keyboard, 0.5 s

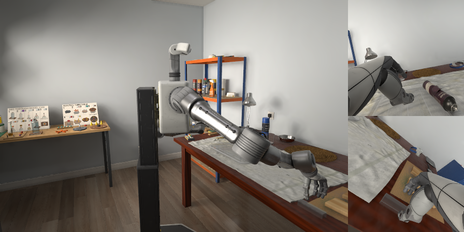R 644 579 952, 0 100 0, 91 0 41, 54, tips 13 16 134, 25 86 135, 6 87 135, -11 87 132. L 419 457 1703, 68 71 -19, -70 54 -47, 31, tips 13 -18 134, 16 -84 135, 7 -47 80, -11 -43 71. Base. Camera 660, 0 19 98, 100 2 0

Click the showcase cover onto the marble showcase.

R> d1 f45 s1 x9 thumb 1 5 0 index 0 -4 0 middle 0 -3 0 ring 0 -4 0
